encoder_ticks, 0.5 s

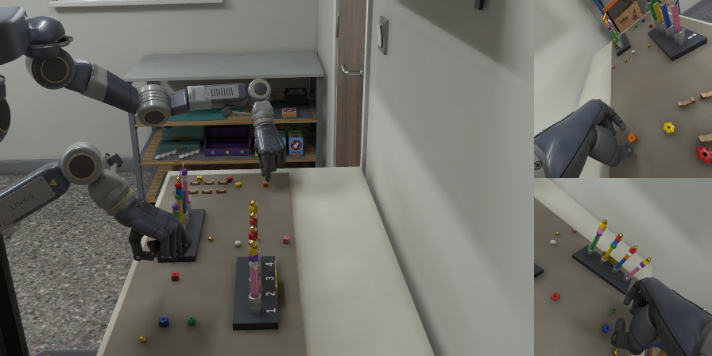R joints -91 -53 99 120 47 -79 19, 423 -318 890, 0 0 -100, 100 1 0, 14, tips 17 26 106, 17 68 108, 7 44 74, -10 40 66, -21 39 59. L joints 30 63 -37 32 70 -87 -87, 613 287 807, 0 0 -100, -26 97 0, 13, tips 15 -27 124, 15 -67 125, 7 -43 74, -10 -40 66, -22 -39 59. Torso joints 529. Base. Camera 631 -1271 1462, -1 92 -39, 100 0 -3
1017,1447,3174,3417,2586,1146,2268,14,17,26,106,17,68,108,7,44,74,-10,40,66,-21,39,59,2393,2766,1626,2414,2841,1053,1054,13,15,-27,124,15,-67,125,7,-43,74,-10,-40,66,-22,-39,59,529,0,0,2048

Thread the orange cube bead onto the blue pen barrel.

1017,1447,3174,3417,2586,1146,2268,14,17,27,106,17,68,108,7,44,73,-10,40,66,-21,39,59,2386,2754,1628,2391,2837,1074,1030,13,15,-27,124,15,-67,125,7,-43,74,-10,-41,65,-21,-39,59,529,0,0,2048
